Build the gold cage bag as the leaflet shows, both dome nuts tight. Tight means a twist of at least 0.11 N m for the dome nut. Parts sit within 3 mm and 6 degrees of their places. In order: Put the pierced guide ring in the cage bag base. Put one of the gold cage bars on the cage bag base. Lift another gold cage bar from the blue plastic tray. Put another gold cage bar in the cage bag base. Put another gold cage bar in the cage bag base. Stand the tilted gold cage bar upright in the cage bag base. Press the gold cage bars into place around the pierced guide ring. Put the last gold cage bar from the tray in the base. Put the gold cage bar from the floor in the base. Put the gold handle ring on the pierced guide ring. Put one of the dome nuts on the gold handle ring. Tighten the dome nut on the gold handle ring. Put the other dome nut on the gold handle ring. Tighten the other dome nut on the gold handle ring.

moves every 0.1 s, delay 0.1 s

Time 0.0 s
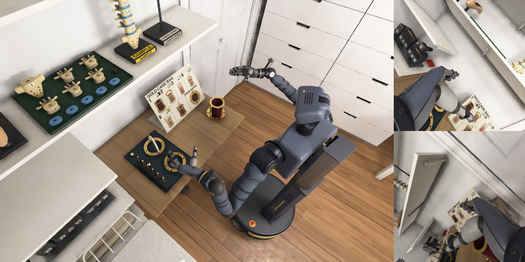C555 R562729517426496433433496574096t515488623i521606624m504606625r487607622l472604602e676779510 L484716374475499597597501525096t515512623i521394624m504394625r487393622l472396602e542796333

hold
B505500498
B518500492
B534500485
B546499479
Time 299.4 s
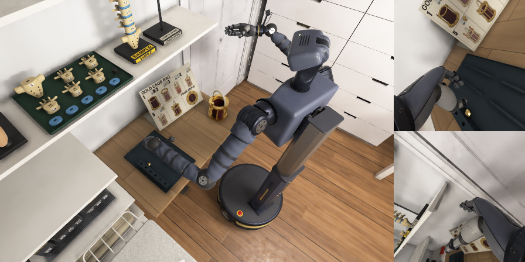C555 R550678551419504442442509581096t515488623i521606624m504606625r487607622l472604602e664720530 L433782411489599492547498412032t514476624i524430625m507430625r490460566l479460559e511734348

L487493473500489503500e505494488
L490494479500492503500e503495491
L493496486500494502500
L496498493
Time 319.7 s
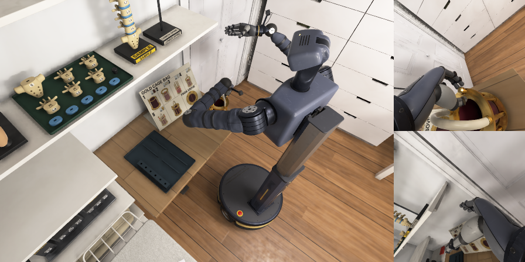C555 R550678551419504442442508581096t515488623i521606624m504606625r487607622l472604602e664720530 L547767511484599506462499408026t515474625i524433626m506433626r490460566l479460559e492721424

L501499502501448501500
L501500502500453501500
L500500502499461501500e531513523
L500500500499475501500
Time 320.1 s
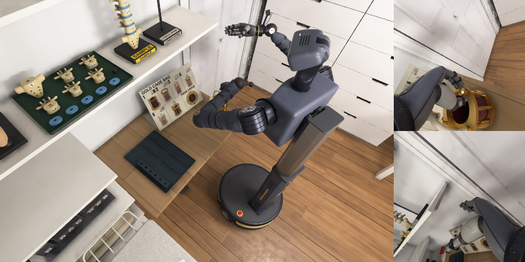C555 R550678551419504442442509581096t515488623i521606624m504606625r487607622l472604602e664720530 L547767511484599495531500405026t515474625i524433626m506433626r490460566l478461560e505732431

hold
hold
hold
L500500500500497500500t500495500i500503500m500503500
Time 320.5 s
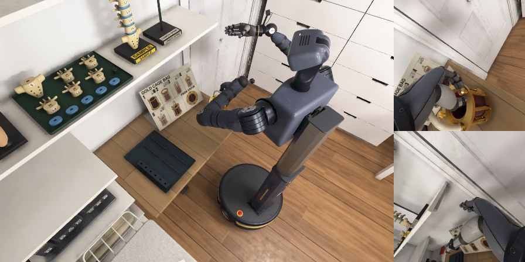C555 R550678551419504442442509581096t515488623i521606624m504606625r487607622l472604602e664720530 L547767511485598492545500411026t515474625i524433626m506433626r490460566l478461560e510733435

L500500501500494500500t500493500i500506500m500506500
Li500506500
L500500500t500498500i500506500m500506500
Lt501494498i499501499m500501499r500500499
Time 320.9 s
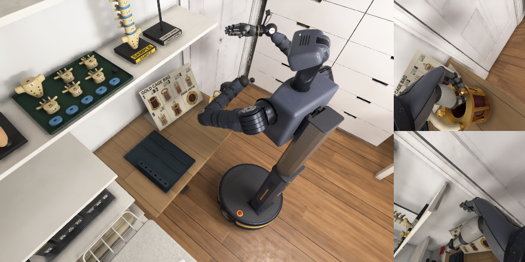C555 R550678551419504442442508581096t515488623i521606624m504606625r487607622l472604602e664720530 L547767511485598491550500413017t514470625i524438626m506438626r490460566l478461560e511734436

L500500500500502500500t501490497i499502499m500502499r500500498l501500498
L500501499500514500500t502486496i499504498m500503498r500500497
L500500499500528500500i499505498m500504498r500500497l501499497
L499500499500541500500t501487496i499506498r500500497e467483480
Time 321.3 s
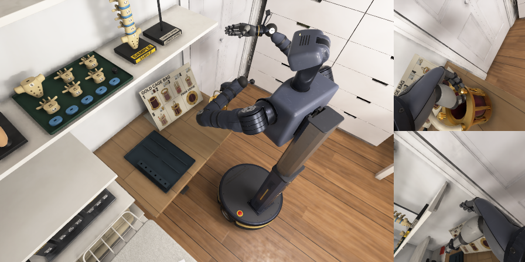C555 R550678551419504442442508581096t515488623i521606624m504606625r487607622l472604602e664720530 L547767511484598493537500407014t515468625i524438625m506439625r490460564l479461558e509733435

L499500499500549500500m500504498r500500497l501500497
L499500498500553499500r500500497l500500498
L499500498500553499500r500500497l500500498
L499500498500549499500r500499497l500500498e475465494
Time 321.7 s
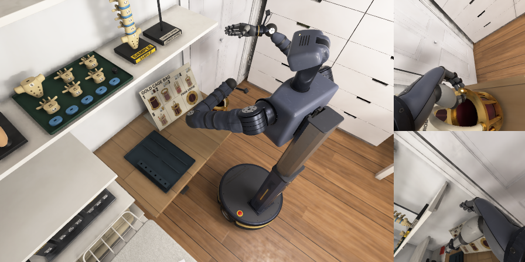C555 R550678551419504442442509581096t515488623i521606624m504606625r487607622l472604602e664720530 L547767511483598505467499406014t515467624i524438625m506439625r490460561l479460555e496725426

L499500499500544499500
L498500499500541499500i499507498m500505498r500499497l500499498
L498500499500540499500
L498500499500541499500
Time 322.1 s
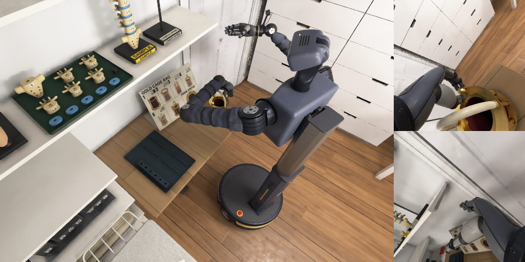C555 R550678551419504442442509581096t515488623i521606624m504606625r487607622l472604602e664720530 L546767511489598514417499444014t515467624i524438625m506439625r490459557l479460552e489713426

L498500499500545499500t500489497r499499499l500499499
L498500500500549499500
L498500500500551500500
L498500500500552500500
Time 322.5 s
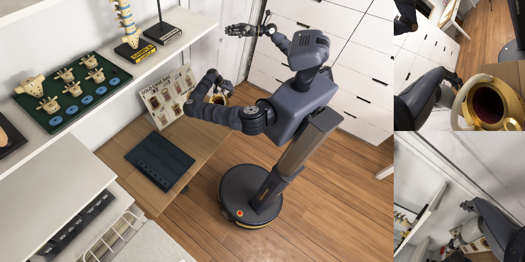C555 R550678551419504442442509581096t515488623i521606624m504606625r487607622l472604602e664720530 L546767511501598518400500508014t515467624i524438625m506439625r490458556l478459551e493712434

L499500501499553500500e533486542
L499500501500553500500
L499500501500548501500e536484536
L499499501500540501500
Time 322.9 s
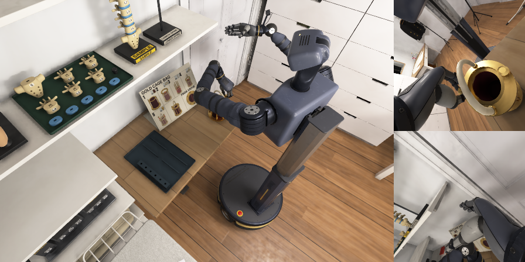C555 R550678551419504442442509581096t515488623i521606624m504606625r487607622l472604602e664720530 L546767511514598512434500575014t514467624i524438625m506439625r490458556l478459551e506708451

L499499500500526501500
L499499499500511500500
hold
hold
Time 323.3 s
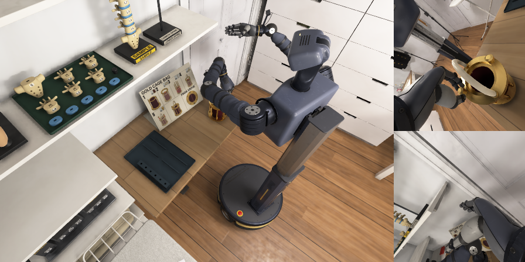C555 R550678551419504442442509581096t515488623i521606624m504606625r487607622l472604602e664720530 L546767511517598507460500592014t514467624i524438625m506439625r490458556l478459551e514705459

L499500500500503501500t501490497i499506498r500499500
Lt500495499i500503499m500502499
L500500499500490500500t500501500i500499500m500499500r500501500
L500500498500473500500t500502500i500498500m500498500r500501500
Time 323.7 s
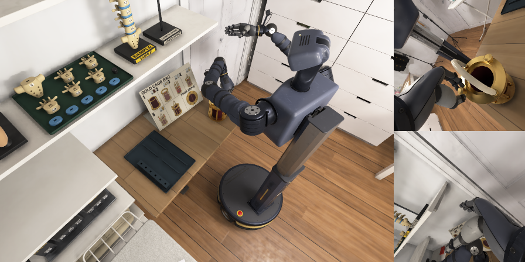C555 R550678551419504442442509581096t515488623i521606624m504606625r487607622l472604602e664720530 L546767512516599507461500592015t514468625i524438625m506438625r490457556l478459551e516705459

L500500498500459500500t500503500i500497500m500497500e467508473
L500500498501451500500t501503500i500496500m500496500
L501499498501447500500t500503500
L502499499500447499500t500503500i500499500e465507458
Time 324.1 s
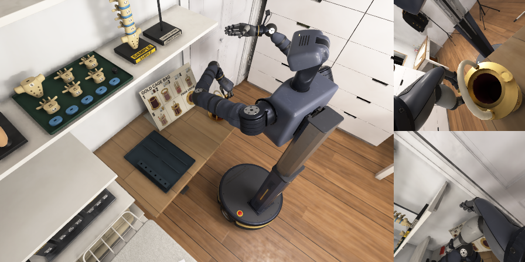C555 R550678551419504442442509581096t515488623i521606624m504606625r487607622l472604602e664720530 L546768511508599515415499553022t514471625i524434625m506434625r490458556l478459551e504708449

L502500499500448499500t500502500r500502503l501502503
L502500499501449499500t501501500r500501506l501502506
L503500499501452499500i500499500l500501504
L503499499501456499500r500500503l500500502e488501479
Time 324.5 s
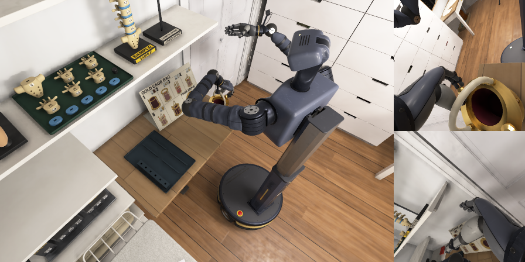C555 R550678551419504442442509581096t515488623i521606624m504606625r487607622l472604602e664720530 L546768511495598517402499480025t514473625i524434625m506433625r490460561l479461555e491710433

L503499500501459500500r500500502l500500502e495512482
L502500500500460500500r500500502
L502500501500461499500r500500502
L502500501500458500500r500500502l500500502
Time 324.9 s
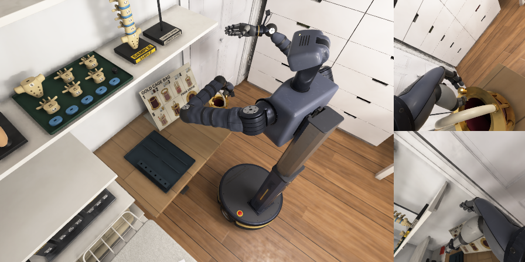C555 R550678551419504442442509581096t515488623i521606624m504606625r487607622l472604602e664720530 L546767511487598511431499428026t515473625i524433625m506433625r490460564l478461558e489713425

L502500501500453500500r500500502
L502499502501449501500l501500501
L501500502501447501500
L501500502500451501500
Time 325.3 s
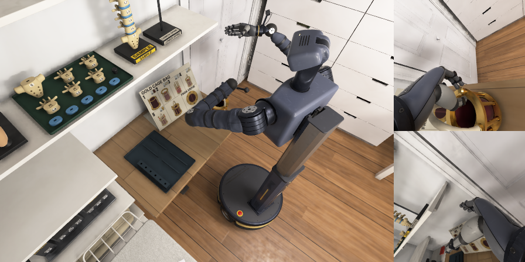C555 R550678550419504442442509581096t515488623i521606624m504606625r487607622l472604602e664720530 L547767511483599501493500400026t515473625i524433625m506433625r490460566l479461559e495723427

L501500502499458501500
L500500501499471501500
L500501499499486501500
hold
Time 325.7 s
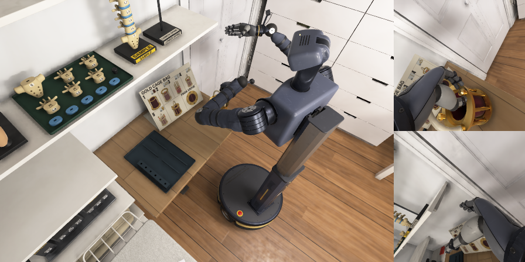C555 R550678551419504442442509581096t515488623i521606624m504606625r487607622l472604602e664720530 L547767512485599492544500410026t515473625i524433625m506433625r490460566l479461559e508731436

hold
hold
L500500501500497500500t500494500i500505500m500505500
L500500501500495500500
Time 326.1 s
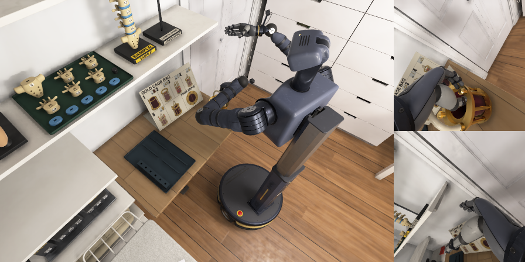C555 R550678551419504442442509581096t515488623i521606624m504606625r487607622l472604602e664720530 L547767511484598492546500411025t515473625i524433625m506434625r490460566l479461559e509731436

L500500500500496500500i500505500m500505500
Lt500500499i500505500m500505500
Lt501496499i499501500m500501500
L500500500500503500500t501491498i499502499m500502499r500500499l500500499
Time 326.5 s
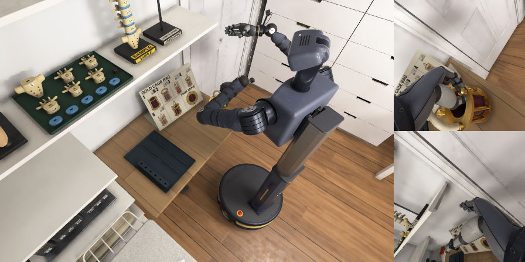C555 R550678551419504442442508581096t515488623i521606624m504606625r487607622l472604602e664720530 L547767511485598491550500413017t515470625i524439626m506439626r490460566l479461559e510732437

L501500499500514500500t501485496i499504498m500504497r500500497l500500497
L500500499500528500500e476488486
L500500499500541500500t501486496i499505499m499506498r500500497
L499500498500549499500r500500497l501499498
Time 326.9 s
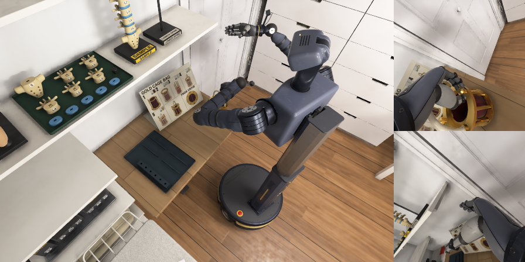C555 R550678551419504442442508581096t515488623i521606624m504606625r487607622l472604602e664720530 L547767511482598495524499403014t515468624i524439625m507439625r490460563l479461557e505730434

L499500498500553499500i499506498l501499498
L499500498500553499500r500500497l501499498e471470484
L499500499500548499500l500500498e476464494
L499500499500542499500t500488496r500499497l500500498
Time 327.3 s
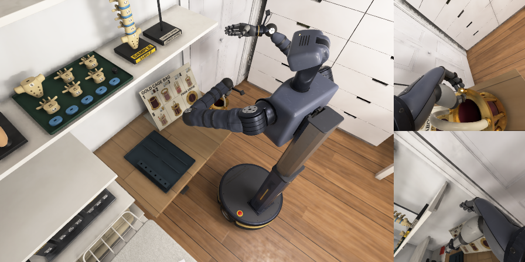C555 R550678551419504442442509581096t515488623i521606624m504606625r487607622l472604602e664720530 L547767511484598508450499413014t515467624i524438625m505439625r490460560l479460554e492720425

L499500499500539499500
L498500499500539499500r500499498l500499498
L498500500500540499500
L499500500500542499500
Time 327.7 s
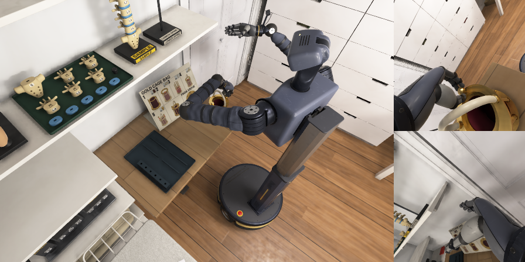C555 R550678551419504442442509581096t515488623i521606624m504606625r487607622l472604602e664720530 L546767511491598515411499455014t515467624i524438625m505439625r490459557l478459552e488709427

L499500500500545499500t499488497r500499499
L499500500500549500500
L499500500500552500500
L499500501500553500500e532491541
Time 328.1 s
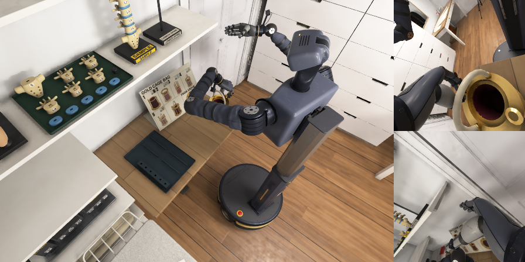C555 R550678551419504442442509581096t515488623i521606624m504606625r487607622l472604602e664720530 L546767511503598518402500521014t514467624i524438625m505439625r490458556l478459551e494711437

L499500501500553500500e536484544
L499500501500550501500
L499499501500543501500
L500499500500531501500
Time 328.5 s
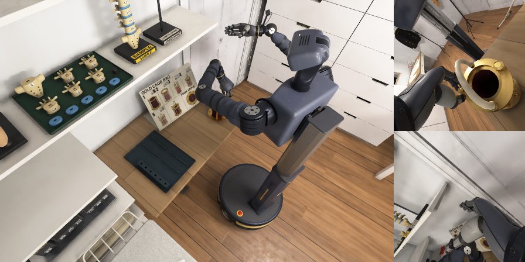C555 R550678551419504442442509581096t515488623i521606624m504606625r487607622l472604602e664720530 L546767511515598511442500582014t514467625i524438625m505439625r490458556l478459551e508706454

L500499500500515501500
hold
hold
hold
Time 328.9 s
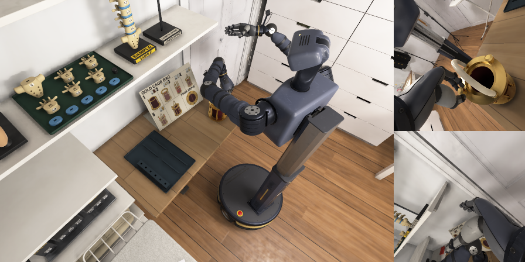C555 R550678551419504442442509581096t515488623i521606624m504606625r487607622l472604602e664720530 L546767511517598507460500592014t514467625i524438625m505439625r490458556l478459551e514705459

hold
L499500500500503500500t500491497i499505499m500505497r500499500
Lt500496499i500502500m500502499
L500500499500490500500t500501500i500499500m500499500r500501500e492500496
L500500499500474501500t500502500i500498499m500498500r500501500
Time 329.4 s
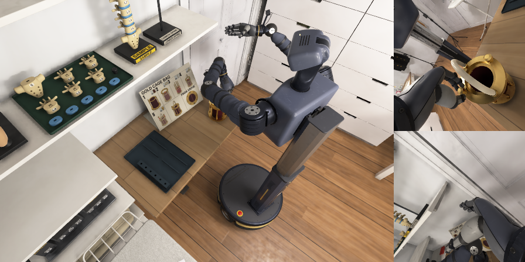C555 R550678551419504442442509581096t515488623i521606624m504606625r487607622l472604602e664720530 L546767512517598507462500593014t514467624i524438625m505438625r490457556l478459551e515704459

L500500498500460500500t500503500i500497500m500497500
L500500498500451500500t500504500i500496500m500496500e462509466
L500500498500447500500t501505500i500495500m500496500r500501502l501502502
L502499498500447499500t501503500i500499500r500501506l500502505e464505459
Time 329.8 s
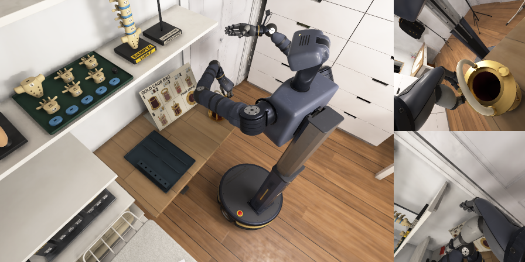C555 R550678551419504442442509581096t515488623i521606624m504606625r487607622l472604602e664720530 L546768511510599514421499561021t514471625i524435625m505435625r490458556l478459551e503707449

L502499499501448499500m501499500l500502505
L502500499501449499500
L502500499501453500500i499500500r500500502e480493474
L502500499501458500500i500499500r500500502l501500502
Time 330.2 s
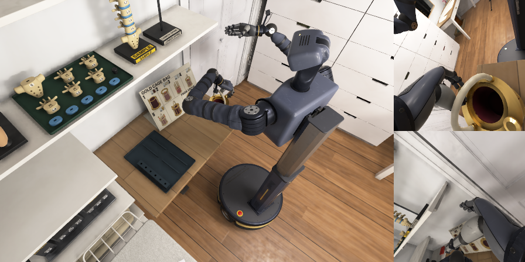C555 R550678551419504442442508581096t515488623i521606624m504606625r487607622l472604602e664720530 L546768511497599517401499489026t515474625i524434625m506433625r491459562l478461556e491708433

L503500500500460499500e494508484
L503500500500460499500r499500502e503530483
L502500501500459500500r499500502l500500502e509535487
L500499501501456500500r500500502
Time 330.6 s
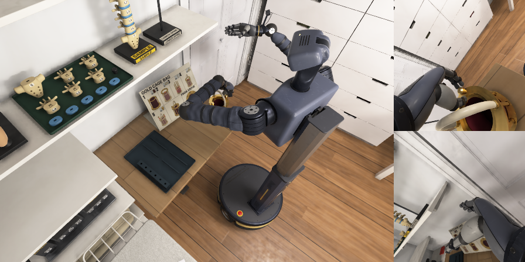C555 R550678551419504442442509581096t515488623i521606624m504606625r487607622l472604602e664720530 L547768511488599512425499434026t515474625i524433625m506433625r490459564l479461558e488711426

L501500502501453501500
L501500502500449501500
L501500503500447501500
L501500502500451501500
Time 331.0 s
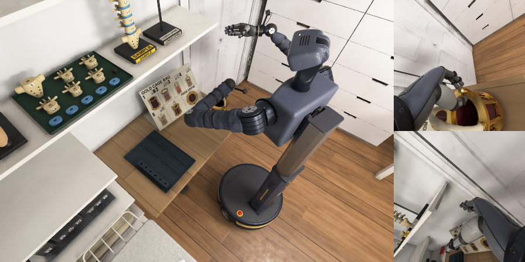C555 R550678550419504442442508581096t515488623i521606624m504606625r487607622l472604602e664720530 L547767511483599503483500401026t515474625i524433625m506433625r490459566l479461560e496724427

L501500501500458501500e532516524
L500500500499470501500
L500500500499486501500
hold
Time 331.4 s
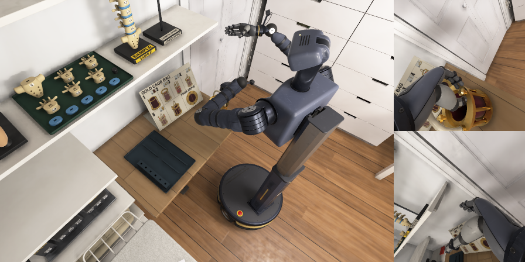C555 R550678551419504442442509581096t515488623i521606624m504606625r487607622l472604602e664720530 L547767512485599493542500409026t515474625i524433625m506433625r490459566l479461560e508731435

L499501499
hold
L500500499500498500500t500494500i500504500m500505500
L501500500500495500500
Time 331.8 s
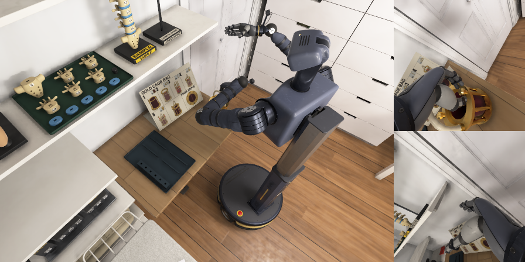C555 R550678551419504442442509581096t515488623i521606624m504606625r487607622l472604602e664720530 L547767511484598492545500411026t515474625i524433625m506433625r490459566l479461560e509732436

L501500500500495500500i500504500m500506500
Lt500500499i500505500m500505500
hold
Lt501498499i499500500m500501499
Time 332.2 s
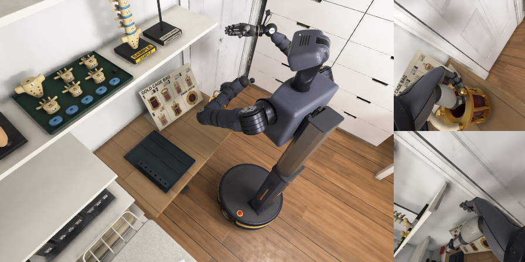C555 R550678551419504442442508581096t515488623i521606624m504606625r487607622l472604602e664720530 L547767511485599492550500413017t514470625i524438625m506438626r490459566l479461560e510732437

L500500500499508500500t501492499i499500500m500502499r500500499l500500499
L500500499499521500500t501488498i499502499m500504498r500500497l501500497
L500500498500535500500t501487497i499505499m500506498e471486482
L500500498501545500500t501487496i499505498m499507497r500500497l501499497
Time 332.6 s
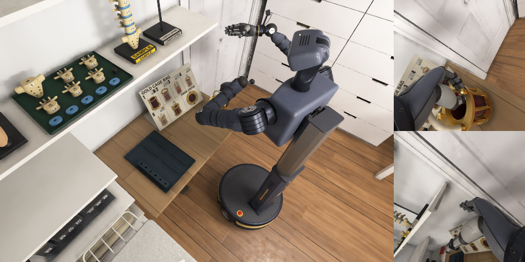C555 R550678551419504442442508581096t515488623i521606624m504606625r487607622l472604602e664720530 L547767511484598493537499407015t515469624i523438625m506439626r490459565l479461559e507731435

L499500498500551499500r500500497l501500497
L499500498500553499500t500488496
L499500499500551499500i500506498r500500497l500500498e473466489
L499500499500545499500
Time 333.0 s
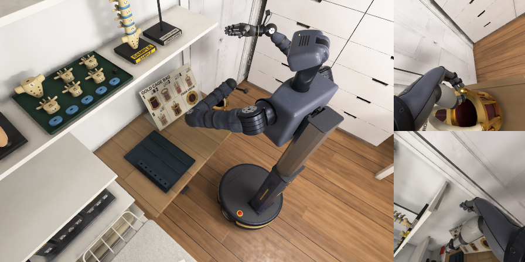C555 R550678551419504442442509581096t515488623i521606624m504606625r487607622l472604602e664720530 L547768511483598505467499405014t516467624i523438625m506439625r491460561l480461555e494722426

L498500499500541499500t499489497r499500497l500500498
L498500500500539499500
L498500500500539499500r500499498l500499498
L498500500500541499500
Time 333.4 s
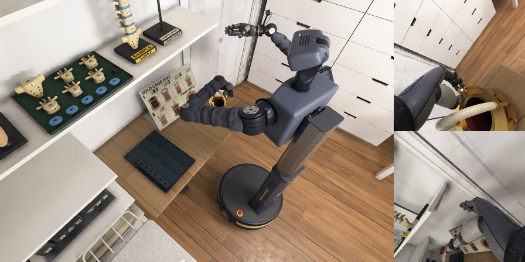C555 R550678551419504442442509581096t515488623i521606624m504606625r487607622l472604602e664720530 L547768511489598514418499443014t515467624i524439625m505439625r490460558l479461553e488711426

L498500500500545499500
L498500501500549499500t499489497r499499499l500499499
L498500501500552500500e525497536
L499499501500553500500
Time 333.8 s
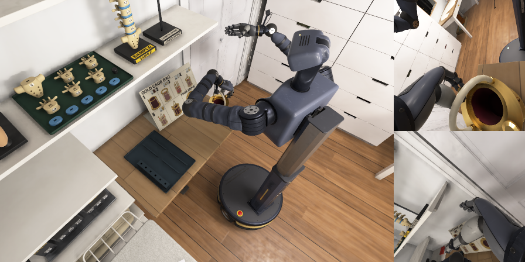C555 R550678551419504442442509581096t515488623i521606624m504606625r487607622l472604602e664720530 L546768511500598518400500504013t515467624i524439625m505439625r490459557l479460551e493711435

L499500501499553500500r500499499l500499500e536488544
L499500501499552500500
L499499501499547500500e537485535
L500499501499537501500
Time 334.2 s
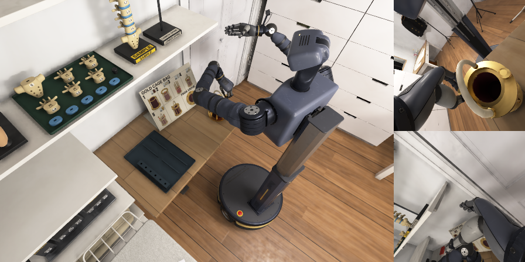C555 R550678551419504442442509581096t515488623i521606624m504606625r487607622l472604602e664720530 L546768511513598513431500572013t515467624i524439625m505439626r490458556l478458551e506707452

L500499500500522501500
hold
hold
hold
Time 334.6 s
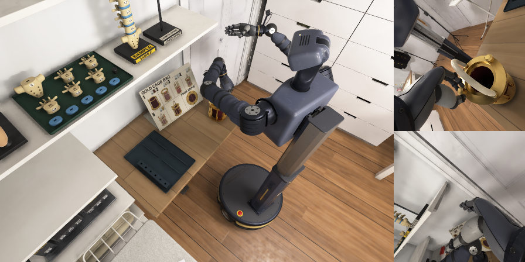C555 R550678551419504442442509581096t515488623i521606624m504606625r487607622l472604602e664720530 L546768512517598508460500592014t515467624i524439625m505439626r490457556l478458551e514704459

hold
hold
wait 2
Lt498489497m501507497
hold
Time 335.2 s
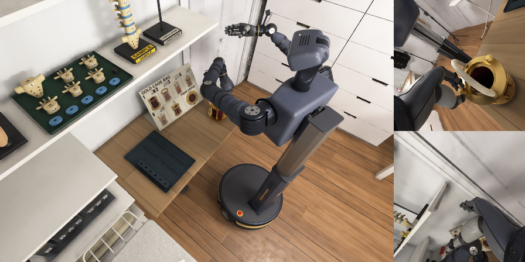C555 R550678551419504442442509581096t515488623i521606624m504606625r487607622l472604602e664720530 L546768511516598507460500592014t514467624i524439625m505439626r490457556l478458551e514704459

hold
L500499499500503500500t500494498i499502499m500504498
Lt501500500i500499500m499500500
L500499500500490500500t501501500i500498500m499499500
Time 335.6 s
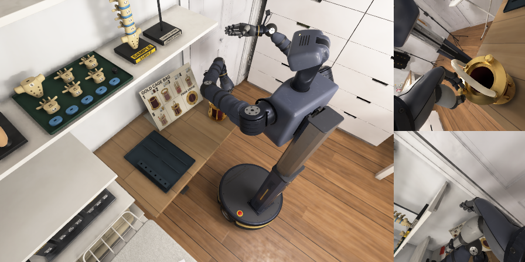C555 R550678551419504442442509581096t515488623i521606624m504606625r487607622l472604602e664720530 L546768511516598507461500592014t513468624i524440625m507439626r490457556l478458551e514704459

L500499499500474500500t501502500i500497500m499497500
L500500498500460500500t500503500i500496500m500496500e468507474
L500500498500451500500t500504500i500496500m500496500
L500500498500447500500t500503500i500498501m500497500r500501502l500501501
